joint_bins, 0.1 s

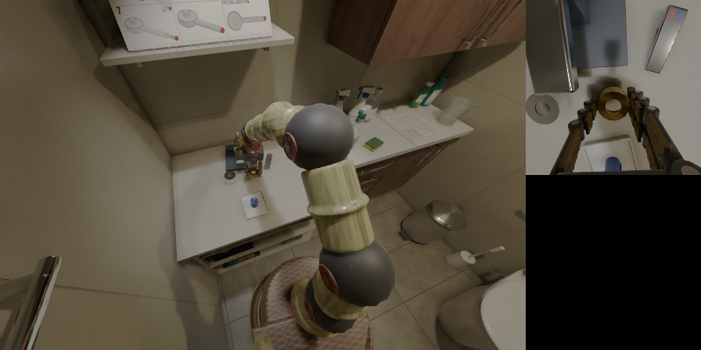R joints -10 11 30 89 0 45 -164, 614 104 52, 8 1 -100, -10 -99 -2, 49. Torso joints 112. Base. Camera 51 177 756, 60 -13 -79, -21 -98 0

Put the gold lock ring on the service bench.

128 133 128 124 129 133 127 71 128 128 128 128
